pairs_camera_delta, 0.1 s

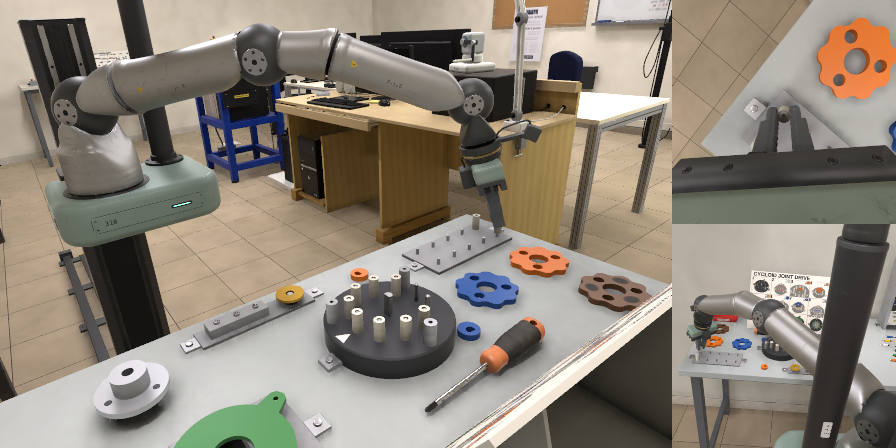R 300 -10 838, 33 88 34, -16 41 -90, 13. Base. Camera 389, -6 -91 -40

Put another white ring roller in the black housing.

position x=-8 y=-31 z=-23 grip=-13 | base forward=+0 left=+0 turn_left=+0.0
